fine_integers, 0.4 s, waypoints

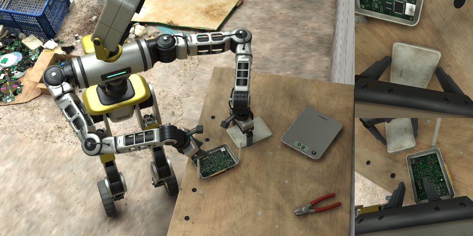R 424 227 65, -5 61 -79, 100 9 0, 44. L 382 413 24, -1 7 -100, -100 -8 0, 110. Camera 1466 -153 1617, -61 17 -77, 33 94 -6
42375,22715,6460,-17504,-19104,-6030,4367,38189,41266,2447,-22746,20994,838,11000

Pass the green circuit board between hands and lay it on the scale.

42348,22727,6512,-17498,-19111,-6037,4367,38127,41349,5432,-22765,21006,814,11000
